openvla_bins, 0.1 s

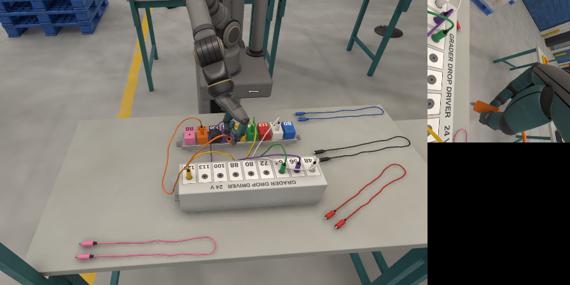R 44 -9 708, -19 84 51, 76 45 -47, 2, tips 16 29 105, 13 50 105, 6 38 53. Base. Camera 748, -1 -69 -72

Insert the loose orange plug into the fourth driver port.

137 130 131 122 117 121 0 128 128 128 128 128 128 128 128 128 128 128 128
